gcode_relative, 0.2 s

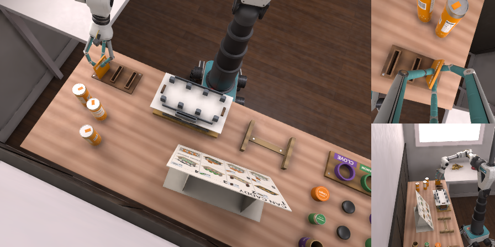R 348 -565 76, 31 -13 -94, -39 -92 0, 15, tips 0 -1 198, 16 12 199, -15 13 199. Base. Camera 871 -183 991, -35 1 -94, -18 98 7

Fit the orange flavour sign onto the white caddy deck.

G91 G1 X-0.5 Y-0.2 Z1.5 A0.0 B0.0 C0.0 S13.5
M100 (thumb) 0.0 -0.5 -0.9
M100 (index) -0.9 -5.4 -0.4
M100 (middle) 1.1 -6.9 -0.3
